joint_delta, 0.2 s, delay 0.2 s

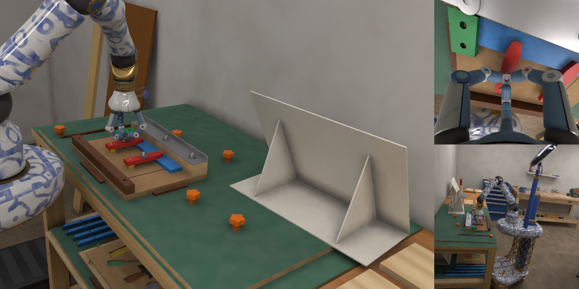R joints 41 39 65 121 133 -52 -26, 436 68 68, 0 -1 -100, -23 -97 1, 17, tips 0 -17 132, 15 8 133, -15 8 132. Torso joints 530. Base. Camera -132 -1052 593, 59 71 -39, 79 -61 8

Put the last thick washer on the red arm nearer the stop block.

R489509485503486511510485t500503498i492497495m507497496 B500500500
